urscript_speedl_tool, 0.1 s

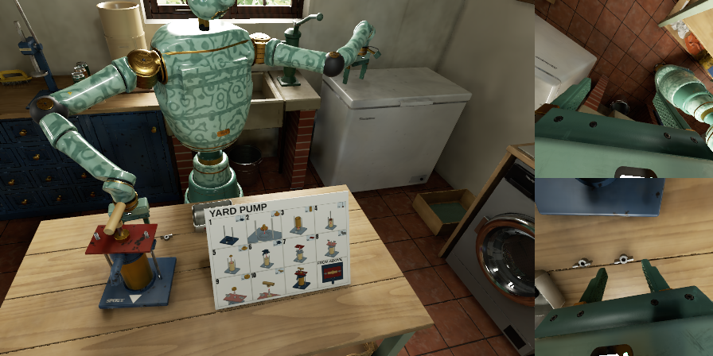R -401 791 658, 1 100 -1, -95 0 -31, 61. L 440 537 1423, 0 100 0, -80 0 -59, 110. Base. Camera 850, 3 64 77, 100 -4 0

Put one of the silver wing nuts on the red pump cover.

speedl(in_tool([-0.003, 0.004, 0.062, 0.03, 0.02, 0.04]), a=5) # right
rq_move(114) # right
speedl(in_tool([0.000, 0.000, 0.000, 0.00, 0.00, 0.00]), a=5) # left
rq_move(0) # left
set_base([0.000, 0.000, 0.00])
